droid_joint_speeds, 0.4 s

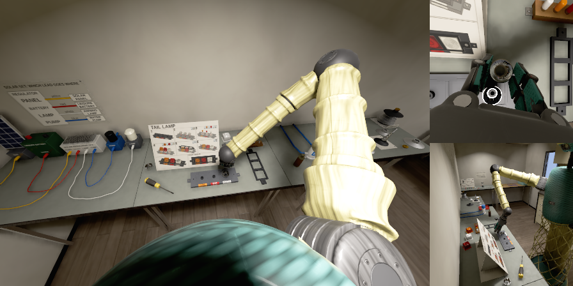R joints 115 44 26 131 -137 -60 -48, 592 -299 81, 40 -23 -89, -48 -88 1, 45. Torso joints 807. Base. Head -22 46. Camera 126 -31 806, 64 -26 -72, -37 -93 0

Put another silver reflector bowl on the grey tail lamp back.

[-0.19, -0.36, 0.30, 0.13, 0.13, -0.29, 0.37, 0.62, 0.001, 0.000, 0.000, 0.000, 0.00, 0.00]
